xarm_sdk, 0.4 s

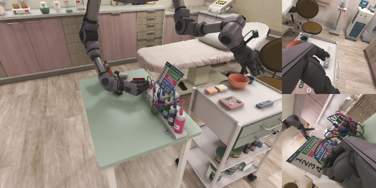R 244 -106 92, 12 99 -1, 99 -12 4, 7, tips 16 35 124, 21 58 126, 5 58 126, -12 43 56, -28 40 51. L 697 177 263, 70 -7 -71, 15 -96 25, 96, tips 15 12 123, 26 -105 124, 5 -106 125, -16 -106 122, -40 -102 103. Base. Camera 947 -662 623, -67 49 -57, 59 81 0
right.set_servo_cartesian([244.1, -106.3, 91.6, 104.9, -87.7, 157.9])
right.set_gripper_position(66)
right.move_thumb(15.7, 35.1, 124.1)
right.move_index(21.4, 57.7, 126.1)
right.move_middle(5.0, 57.6, 126.0)
right.move_ring(-11.8, 42.8, 55.8)
right.move_little(-27.7, 39.8, 51.3)
left.set_servo_cartesian([697.1, 176.5, 263.2, 160.7, -41.5, 22.2])
left.set_gripper_position(850)
left.move_thumb(15.0, 12.0, 123.1)
left.move_index(25.9, -105.4, 124.4)
left.move_middle(5.0, -106.2, 125.3)
left.move_ring(-16.1, -106.4, 121.7)
left.move_little(-39.7, -102.0, 103.2)
base.move(0.0, 0.0, 0.0)

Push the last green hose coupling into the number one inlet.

right.set_servo_cartesian([232.8, -105.3, 81.4, 128.1, -88.0, 134.9])
right.set_gripper_position(0)
right.move_thumb(20.6, 72.3, 104.2)
right.move_index(19.3, 35.2, 116.0)
right.move_middle(5.0, 37.5, 115.0)
right.move_ring(-11.7, 42.9, 55.8)
right.move_little(-27.3, 39.5, 52.0)
left.set_servo_cartesian([694.5, 177.2, 262.1, 160.8, -41.4, 22.1])
base.move(-0.1, 0.0, 0.0)
